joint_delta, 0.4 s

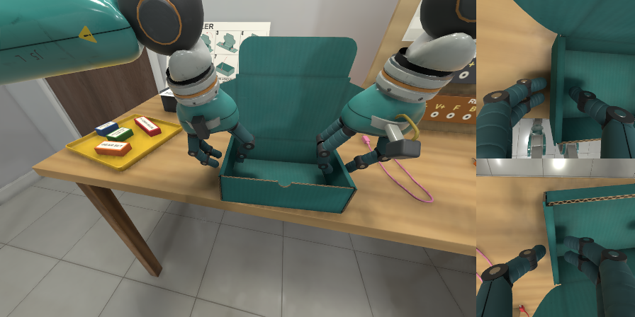R joints 63 45 -60 104 60 -82 -25, 474 -112 64, 21 9 -97, -6 99 8, 23, tips 0 -22 145, 12 19 146, -12 19 147. L joints 55 43 -54 111 -132 85 -15, 458 98 58, 31 -12 -94, 6 -99 15, 31, tips 0 27 145, 12 -20 146, -12 -22 146. Torso joints 483. Base. Head 12 38. Camera 192 18 271, 77 16 -62, 21 -98 0

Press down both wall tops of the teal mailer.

R453569581453692589348501t500501501i500501501m500500500 L498534544518556512473494t500494500i500500500m500502501 E499500
